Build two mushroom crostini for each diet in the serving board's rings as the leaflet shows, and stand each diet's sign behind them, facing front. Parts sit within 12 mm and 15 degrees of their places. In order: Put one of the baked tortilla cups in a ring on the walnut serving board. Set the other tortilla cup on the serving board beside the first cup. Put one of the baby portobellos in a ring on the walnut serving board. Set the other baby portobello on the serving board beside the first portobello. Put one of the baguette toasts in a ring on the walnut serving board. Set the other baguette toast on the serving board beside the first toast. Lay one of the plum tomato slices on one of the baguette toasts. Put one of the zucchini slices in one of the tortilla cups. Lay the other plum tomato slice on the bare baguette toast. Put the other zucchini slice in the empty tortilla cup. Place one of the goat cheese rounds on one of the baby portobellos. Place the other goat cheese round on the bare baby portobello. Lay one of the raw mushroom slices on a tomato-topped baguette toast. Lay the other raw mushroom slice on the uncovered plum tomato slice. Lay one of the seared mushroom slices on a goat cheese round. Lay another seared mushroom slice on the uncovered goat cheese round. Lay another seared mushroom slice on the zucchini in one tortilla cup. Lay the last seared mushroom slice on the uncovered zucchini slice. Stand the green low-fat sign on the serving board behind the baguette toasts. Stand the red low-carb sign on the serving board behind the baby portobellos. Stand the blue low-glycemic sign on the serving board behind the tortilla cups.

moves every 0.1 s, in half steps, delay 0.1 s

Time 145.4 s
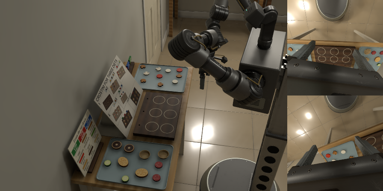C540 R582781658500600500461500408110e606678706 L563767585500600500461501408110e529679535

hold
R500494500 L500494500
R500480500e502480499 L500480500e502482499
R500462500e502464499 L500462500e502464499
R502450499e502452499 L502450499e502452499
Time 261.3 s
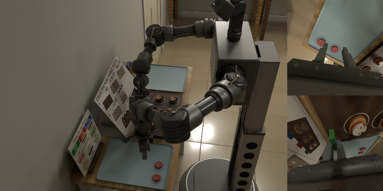C540 R474821572489587451598500479011e502740661 L482807500500600500487500599042e515713455

R502512499
R500508500
R500504500
R500500500
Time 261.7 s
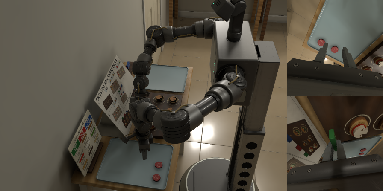C540 R474823572489587451598500479011e502741660 L482807500500600500487500599042e515713455

hold
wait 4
R500500500500500500519
hold
hold
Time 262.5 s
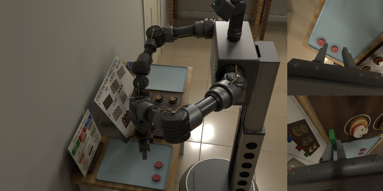C540 R474823572489587451598500479023e502741660 L482807500500600500487500599042e515713455

hold
R501494502
R501476502
R502456508500502500500
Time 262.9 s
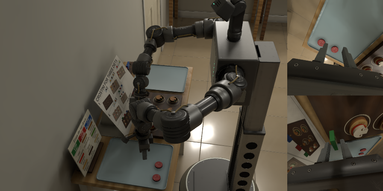C540 R474821572489587451598500479030e502740661 L482807500500600500487500599042e515713455

R507448546500508500500
R514454587500512500527
R518472621500516500500e523480618
R519488636500518500500e535484628
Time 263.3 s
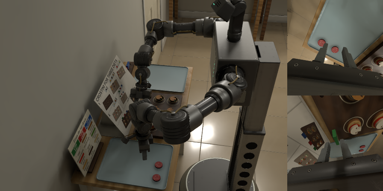C540 R476812587485587452596500471044e504734676 L482807500500600500487500599042e515713455

R520498642499522498500e546494627
R522502637499522498500e556498624
R521502635500522500500e564498618
R522502637500524500500e572496612
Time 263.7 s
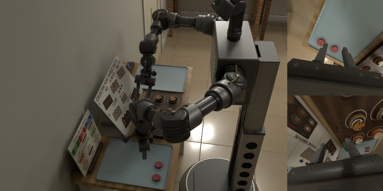C540 R480812615478587455590500457057e516733702 L482807500500600500487500599042e515713455

R520498638500524500500e580496605
R519500640500526500500e589492605
R520502638500524500500
R518502639499526498500
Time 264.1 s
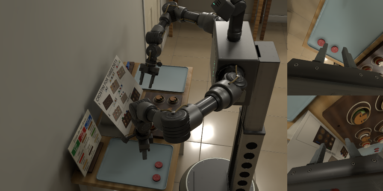C540 R485812643470586459581500442057e533732723 L482807500500600500487500599042e515714455

R503496635500524500500
R481500631502524499500
R443500618502524499500e536490522
R411500599500524500500e497486499
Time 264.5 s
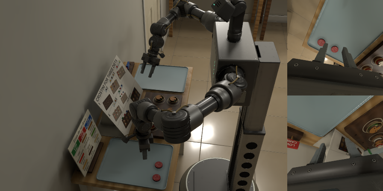C540 R481812670464587465570500429057e549731734 L483807500500600500487500599042e515714455

R389500582500522500500e468492480
R385502574502520499500
R395502564500518500500
R415508554501516502500
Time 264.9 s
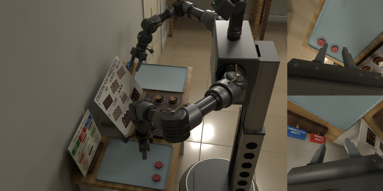C540 R459812685460587470559499420057e541731729 L482807500500600500487500599042e515713455

R443512538501512502500
R466516522503508501500
R484512508
hold
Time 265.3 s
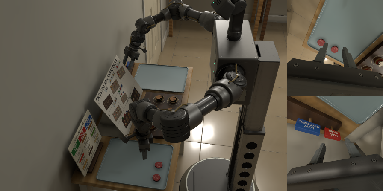C540 R451815691458587473554500416057e536733725 L482807500500600500487500599042e515713455

hold
hold
hold
R496512500
R492522497
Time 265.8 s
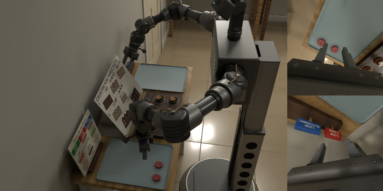C540 R451815691458587473554500416057e536733725 L482807500500600500487500599042e515713455

R494532496
R496532497
R500528500498500501500
R500520500498500501460
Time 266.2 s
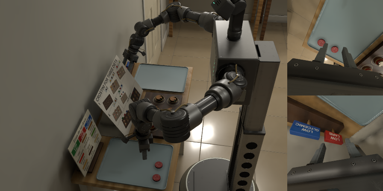C540 R449821690458587473554500416057e535737723 L482807500500600500487500599042e515713455

R501510502500500500460
R500504500500500500460
R500500500500500500460
R502500499500500500474
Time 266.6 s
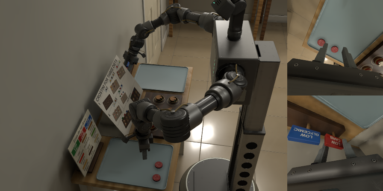C540 R450823691458586473554500416027e535738723 L482807500500600500487500599042e515713455

hold
hold
hold
R500496500500500500496
R500476500
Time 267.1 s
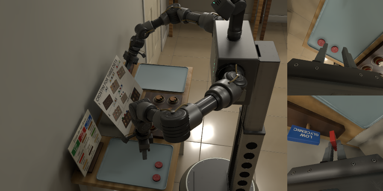C540 R450823691458586473554500416011e535738723 L482807500500600500487500599042e515713455

R505454497
R537442479500498500500
R571446458500494500500e541468537
R599466439500488500500e548476538
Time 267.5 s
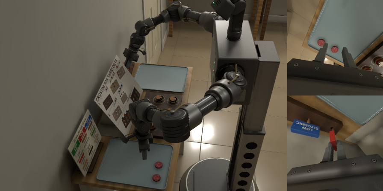C540 R454815688458587473555500416011e540733728 L482807500500600500487500599042e515713455

R616486428499482498500
R620498422499474498500
R614504416499470498500
R589502397499468498500
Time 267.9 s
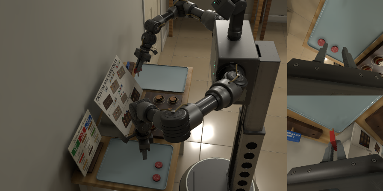C540 R476811674462587467566500425011e548732734 L482807500500600500487500599042e515713455

R559502376499466498500e458506474
R524500360500464500500e422504447
R498500358500464500500e407502430
R485500360499466498500e403506414
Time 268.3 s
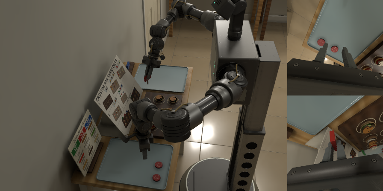C540 R486812649471587460581500442011e536733725 L482807500500600500487500599042e515713455

R484500360499466498500e406504406
R485500369498468501500e416502404
R486500375498468501500
R487500390501472502500
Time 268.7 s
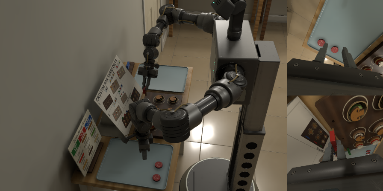C540 R483812622482587453593500462011e518734706 L482807500500600500487500599042e515713455

R489502403500476500500
R492512426500482500500
R493518445498488501500
R496524470
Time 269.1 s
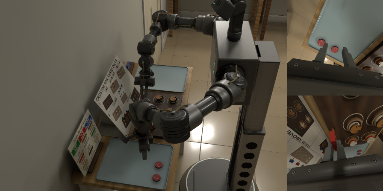C540 R480813603489587451597500478011e510736691 L482807500500600500487500599042e515713455

R498522487
R501514497500500500500
hold
hold
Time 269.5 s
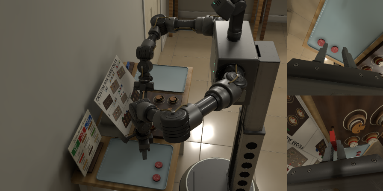C540 R480817600490586451598500479011e509738689 L482807500500600500487500599042e515713455

hold
R501502502
R499504503
R499508503
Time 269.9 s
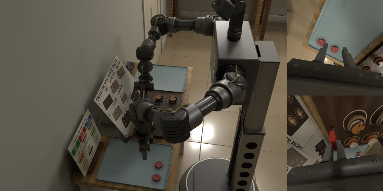C540 R480817601490587451598500479011e510739689 L482807500500600500487500599042e515713455

R499510503
R500512500
R500512500
R500512500
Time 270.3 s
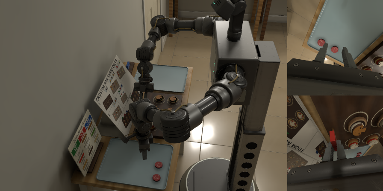C540 R480819601490586451598500479011e510740689 L482807500500600500487500599042e515713455

R501512502
R501512502
R500512500
R500508500
